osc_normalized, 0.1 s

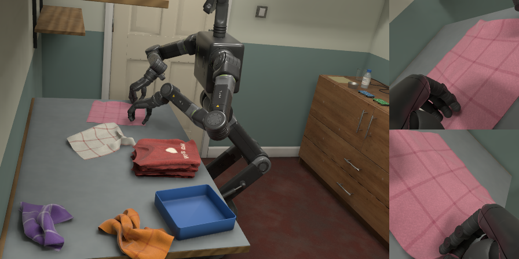R 370 -84 16, 1 1 -100, 97 24 2, 0, tips 15 37 123, 26 47 125, 4 53 126, -13 47 121, -28 49 109. L 386 144 21, 18 -9 -98, -88 43 -20, 37, tips 14 -20 125, 21 -72 126, 4 -72 125, -12 -72 122, -28 -75 109. Base. Camera 636 1921 784, -26 -88 -40, -96 23 13

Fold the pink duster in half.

[0.000, 0.000, 0.000, 0.000, 0.000, 0.000, 1.00, 0.000, 0.000, 0.000, 0.000, 0.000, 0.000, 0.000, 0.000, 0.000, 0.000, 0.000, 0.000, 0.000, 0.000, 0.000, 0.009, -0.005, 0.004, 0.000, 0.000, 0.000, 0.25, 0.000, 0.000, 0.000, 0.000, 0.000, 0.000, 0.000, 0.000, 0.000, 0.000, 0.000, 0.000, 0.000, 0.000, 0.000, 0.000, 0.000, 0.000]
